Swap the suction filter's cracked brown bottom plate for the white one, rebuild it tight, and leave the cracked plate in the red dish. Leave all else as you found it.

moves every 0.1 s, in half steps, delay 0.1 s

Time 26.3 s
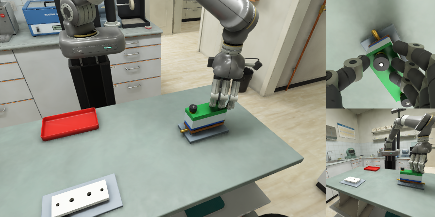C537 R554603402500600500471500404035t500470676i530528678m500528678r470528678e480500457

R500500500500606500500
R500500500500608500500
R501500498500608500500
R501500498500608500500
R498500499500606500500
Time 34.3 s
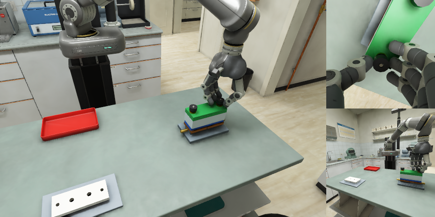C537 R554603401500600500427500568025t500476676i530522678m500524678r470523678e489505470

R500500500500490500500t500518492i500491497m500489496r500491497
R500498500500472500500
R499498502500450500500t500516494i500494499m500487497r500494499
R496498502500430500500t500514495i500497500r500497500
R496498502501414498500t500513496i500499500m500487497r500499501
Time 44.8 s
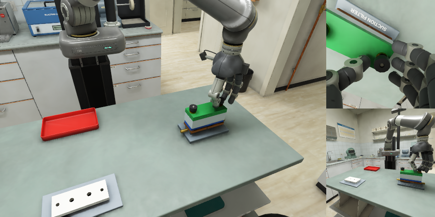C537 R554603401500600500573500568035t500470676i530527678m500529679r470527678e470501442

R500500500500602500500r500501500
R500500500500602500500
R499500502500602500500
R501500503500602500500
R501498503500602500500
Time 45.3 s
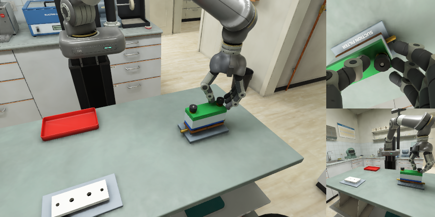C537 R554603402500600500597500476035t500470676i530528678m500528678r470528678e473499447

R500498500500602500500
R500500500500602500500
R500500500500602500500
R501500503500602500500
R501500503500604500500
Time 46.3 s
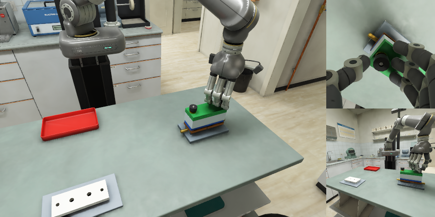C537 R554602402500600500437500422035t500470676i530528678m500528678r470528678e481500459

R498502499500606500500
R498502499500606500500
R501500498499608502500
R501498498499604502500
R498500499500594500500
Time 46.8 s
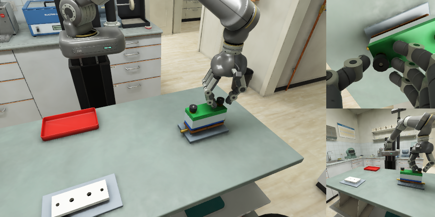C537 R555603401500600500401500515035t500470676i530528678m500528678r470528678e486502465

R498500499500580500500t500506500i500495500m500495500r500495500
R498500499500560500500
R500500500500540500500m500495500
R498500499500520500500t500504500i500495500m500495500r500495500
Rt500506498i500498499m500497499r500498499
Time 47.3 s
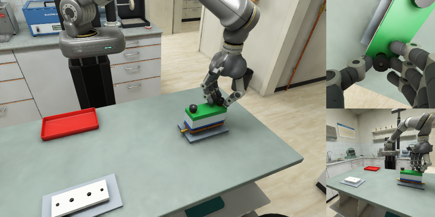C537 R554603401500600500426500568026t500475676i530524678m500524678r470523678e489505469

R500500500t500514494i500494498m500492497r500494498
Rt500520491i500492497m500489496r500492497
R500500500500494500500t500515494i500494498m500491497r500495498
R499498502500478500500t500514495i500496499m500489497r500496499
R498498503500460500500m500488497
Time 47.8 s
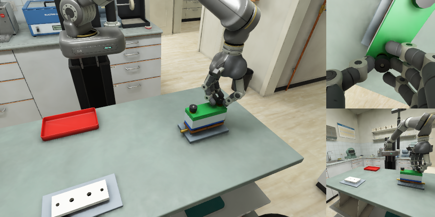C537 R555603401500600500424500565022t500479675i530516675m500525678r470515675e489505469

R498498503500438500500t500512496
R498498503500420500500t500511496m500489497r500500501
R498498503500404500500t500510497i500501501r500501501
R496498502500394500500t500509497i500502501m500491498r500502501
R496498502501392498500
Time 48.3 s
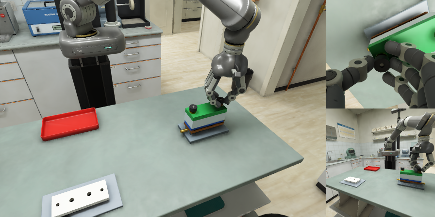C537 R555603401500600500400500500022t500479675i530515676m500524678r470515676e486503465

R496500502501392498500t500507498i500502501m500492498r500502501
R496500502500390500500i500502501r500502501
R495500501500390500500t500506498
R495500501500390500500t500505498i500502500m500493498r500502500
R496500500500390500500m500494498
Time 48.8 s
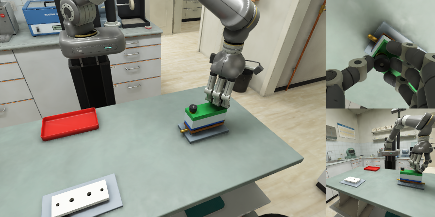C537 R555603402500600500449500414023t500478675i530517677m500524678r470517677e481500459

R496500500500392500500i500502500
R496500500500392500500i500501500m500493498
R497500498500394500500t500507498i500499500m500491498r500499500
R497500498500396500500t500509497i500498499m500490497r500498499
R497500498500398500500
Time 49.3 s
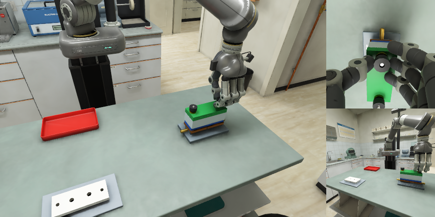C537 R554603402500600500547499412023t500478675i530519677m500524678r470518677e477499453

R498500496502398501500
R498500496502398501500i500499500r500499500
R498500496500398500500
R499498497500398500500
R499500497500398500500
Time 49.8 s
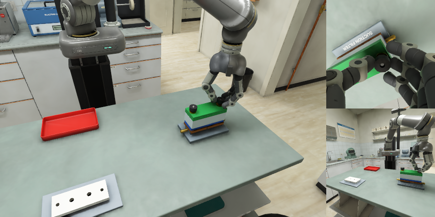C537 R554603402500600500600500491022t500479675i530517676m500525678r470516676e473499447

R501500498500398500500t500507498
R501500498500398500500t500506498r500501500
R501500498500398500500i500501500
R500500500500398500500i500501501
R500500500500404500500t500505499
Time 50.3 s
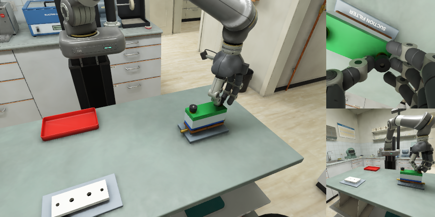C537 R554603401500600500563500578022t500479675i530517676m500525678r470517676e470501442

R500500500500412500500
R502500501500428500500
R502500501500446500500
R500496500500468500500m500491498r500500501
R500490500500488500500m500492498
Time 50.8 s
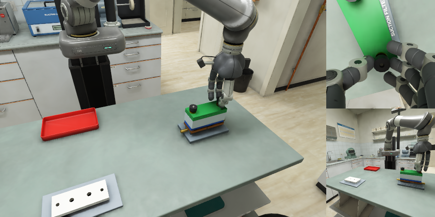C537 R554602401500600500499500600023t500478676i530518677m500524678r470517676e468502438

R500482500t500505499m500493499r500501501
R499476502t500504499i500501500m500493498
R500476500t500502499r500501500
R500478500i500502500m500494498r500502500
R500486500t500501499
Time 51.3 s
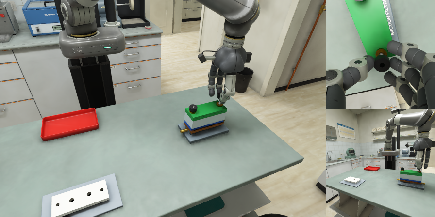C537 R554597401500600500496500600023t500478676i530519677m500524679r470518677e467501439

Ri500502501m500495499
Rt500504499i500500501m500493498
Rt500507498i500498500m500492498r500498500
Rt500509498i500497499
R497494501500502500500t500508498
R496484502500504500500t500506499
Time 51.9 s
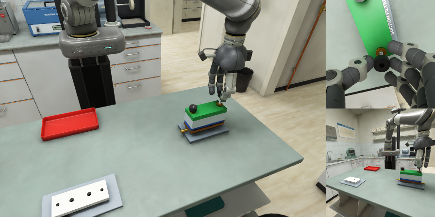C537 R554596401500600500496500600022t500478676i530519678m500524679r470518677e467500439

R488482509500516500500t500503499i500501500m500492498
R476488521500532500500t500502499m500493498r500501500
R464494534500552500500t500501499m500494498r500502500
R450498547500572500500i500502500e473436542
R441500554500584500500i500502501m500495499e477430563
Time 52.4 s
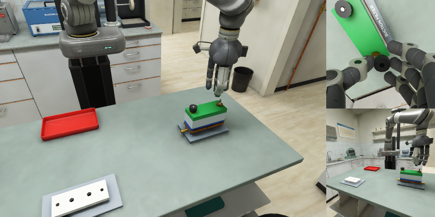C537 R549593406500600500521500598023t500478676i530519677m500524679r470518677e463492442

R439498557500588500500t500503499i500501500m500494498e476434565
R438502554502590501500t500506498i500499500m500493498r500499500e474444557
R439510553502592501500t500507498i500498500m500492498r500498500
R445522551502592501500
R453540545502592501500
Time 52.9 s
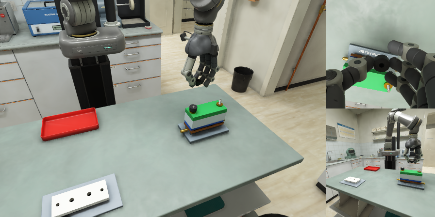C537 R533594421501600500587500549023t500478676i530519677m500524679r470519677e456475459

R457556538502592501500t500504499m500493498
R464568530502590501500t500503499i500501500r500501500
R470572529500592500500t500501499m500494498r500502500
R472572528499590502500i500502500
R474570524500584500500t500501500m500495499
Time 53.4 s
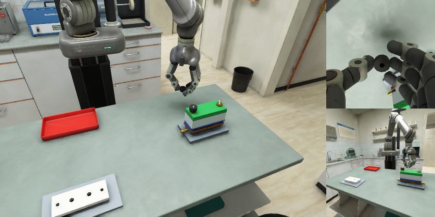C537 R522610431500600500593500463023t500478676i530519678m500524679r470518677e458474466

R481566517500564500500t500504499i500501500m500494498
R487558511500542500500t500507498i500498500m500493498r500498500
R494544506500524500500t500509498m500492498
R497532501t500508498
R498522499t500506498m500493498
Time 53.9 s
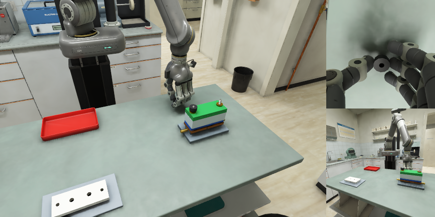C537 R517627435500600500561500421022t500478676i530519678m500524679r470518677e467479468

R500514500t500503499m500495498
Rt500501500m500498499
Rt500499500i500501500m500501500r500501500
Rt500498500i500503500m500502500r500503500
Rt500496500i500505500m500503500r500505500
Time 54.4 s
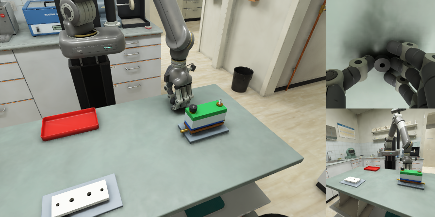C537 R517630435500600500561500421024t500478676i530518678m500525679r470518677e468481467

Rt500495500i500506500m500504500r500506500
Rt500490500i500510501m500509500r500510501
hold
Ri500506500m500508499
Rr500503500
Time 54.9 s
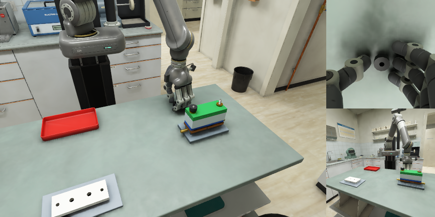C537 R517630435500600500561500421039t500470676i530528678m500532679r470527678e468481467

Rt500499500m500501499
Rm500495500
Rr500501500
hold
hold
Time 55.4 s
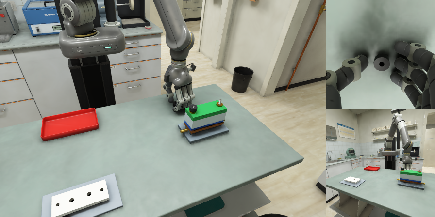C537 R517631435500600500561500421042t500467676i530530678m500533678r470530678e468481467

R500490500500510500500
R500480500500522500500
R500466500500540500500
R500452496500558500500
R503438488500576500500
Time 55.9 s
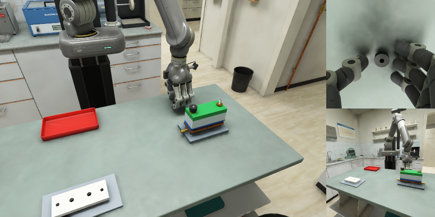C537 R517626435500600500546500411040t500467676i530530678m500531678r470530678e467479470

R506428478500590500500
R508424470500596500500
R509426464500598500500
R510428459500598500500
R510432455500598500500
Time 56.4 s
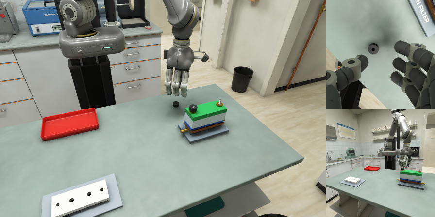C537 R519607429501600500463500407040t500467676i530530678m500531678r470530678e463473479

R514444448500600500500e520512517
R516458440501600503500
R518478429501598503500
R518494421500598500500
R519500419498596499500
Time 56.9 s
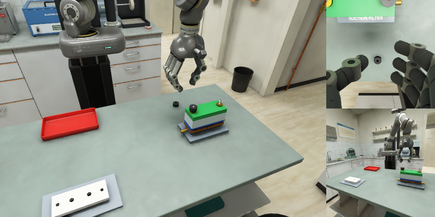C537 R523593413500600500403500477040t500467676i530530678m500531678r470530678e469477482

R519500423498592499500
R516502437500576500500
R512502451500558500500
R506502466498542499500
R505502480498528499500
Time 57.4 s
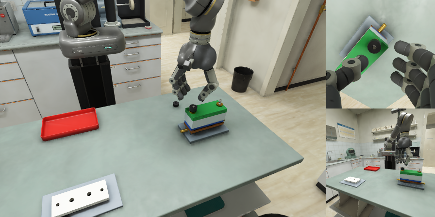C537 R527593394499600501415499552040t500467676i530530678m500531678r470530678e481491475

R503504488498518499500
R502506492498510499500
R499504497500504500500
R500500500
hold
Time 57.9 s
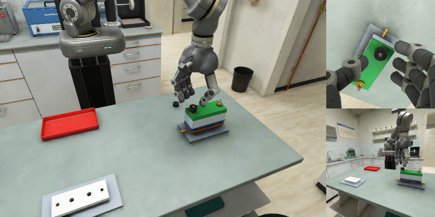C537 R528594391500600500425500566040t500467676i530530678m500531678r470530678e483494473

hold
R500508500t500503499i500498500m500497500r500498500
R500518500t500505499m500498500
R500528500t500502500m500497500
R500532500t500505499i500498500r500498500
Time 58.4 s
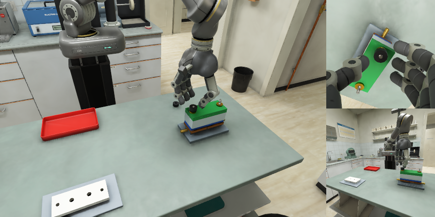C537 R529597391500600500425500566036t500470676i530529678m500529678r470529678e484495473

R500528500t500499500i500499500m500499500r500499500
R500520500t500504500i500497500m500496500r500496500
R498514499t500504500i500496500m500495500r500495500
R498510499
Rt500504500i500496500m500495500r500495500
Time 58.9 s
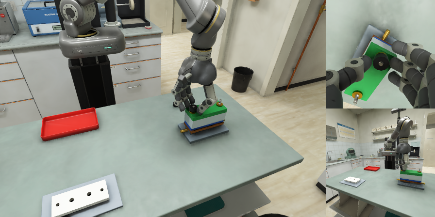C537 R529603391500600500425500566028t500473676i530525678m500525678r470525678e485498472

R500502500t500504500i500496500m500495500r500495500
Rt500504500i500496500m500501500
Rt500499500i500501500m500499500r500501500
R500500500500498500500t500510497i500496499m500494498r500496499
R500500500500482500500t500519492i500491497m500487496r500491497
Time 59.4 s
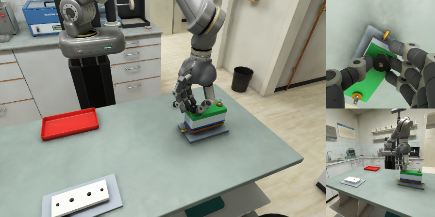C537 R529604391500600500425500566024t500476676i530522678m500524678r470521678e486498472

R500500500500464500500t500524490i500488496m500485495r500488496
R499500502500444500500t500520491i500492497m500486495r500492497
R498498503500424500500t500518493i500496499m500484496r500496499
R496498502500408500500t500514495i500500501m500487497r500500501
R496498502501398498500t500512496i500502501m500488497r500502501
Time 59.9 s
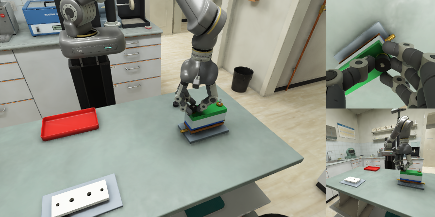C537 R529604391499600500402500520020t500480675i530511674m500524678r470510674e483496469

R496498502501392498500t500510496i500503501m500489497r500503501
R495500501500390500500t500507497i500504501m500490497r500504501
R495500501500392500500t500505498i500504502m500491498r500504501
R495500501500392500500t500505498i500504501m500492498
R496500500501392498500m500490497
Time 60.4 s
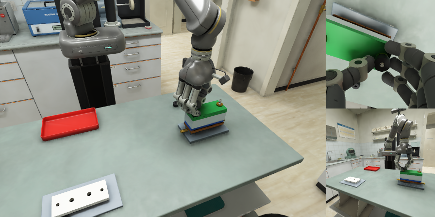C537 R529604391500600500432500427021t500479675i530515676m500524678r470514676e475491462

R496500500501392498500i500501500
R496500500500392500500t500508497
R496500500500392500500t500509497i500498500m500490497r500499500
R498500499500392500500t500510497m500489497
R497500498500392500500r500498500
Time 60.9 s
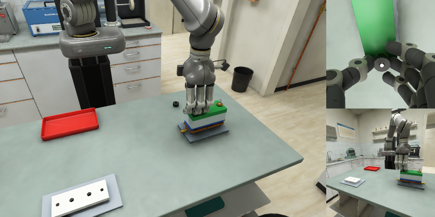C537 R528603391500600500528500404021t500479675i530516676m500523678r470515676e468488455

R497500498502392501500
R498500499502394501500t500509497
R499500497500394500500t500507497i500501500m500490497r500501500e483500481
R499500497500392500500t500506498m500491498
R501500498500392500500t500505499i500502501m500492498r500502501
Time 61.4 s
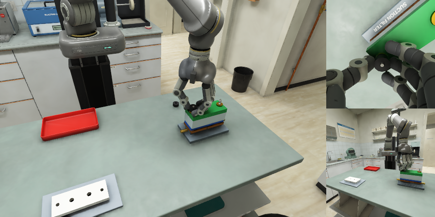C537 R528603391500600500597500475021t500479675i530516676m500524679r470514676e462487448

R499500497500392500500t500504499
R501500498500392500500m500491497
R501500498500394500500i500501500m500492498r500501500
R500500500500394500500t500504499r500501500
R500500500500394500500t500503499i500501500m500493498
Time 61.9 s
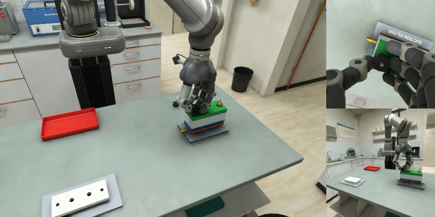C537 R528603391500600500571500571022t500479676i530517677m500524679r470515677e456488441

R500500500500404500500i500501500r500501500
R500500500500418500500t500502499m500494498
R500500500499436502500t500501500m500498500
R500500500499456502500t500499500m500501500
R500500500500494500500t500498500i500502500m500503500r500502500
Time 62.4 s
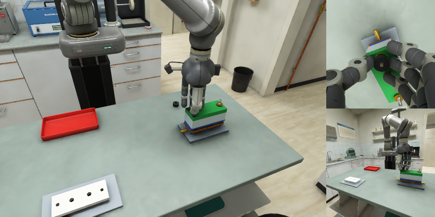C537 R528603391500600500500500600023t500477676i530518677m500524679r470516677e452490436

R499502502501530498500t500497500i500503500m500504500r500504500
R499500502500556500500t500496500i500505500m500504500r500505500
R500500500500576500500t500494500i500507501m500504500r500509501
R500500500500592500500i500507501m500501500r500508501
R497498501500602500500
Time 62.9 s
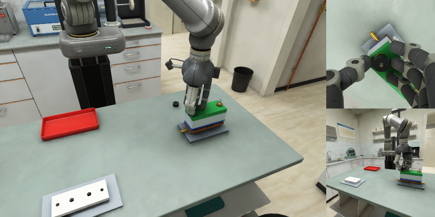C537 R528604391500600500544500590033t500473676i530524678m500529679r470523677e454489438

R497498501500606500500m500499499
R499498502500606500500r500502500
R499500502500606500500
R499500502500608500500
R499500502500608500500
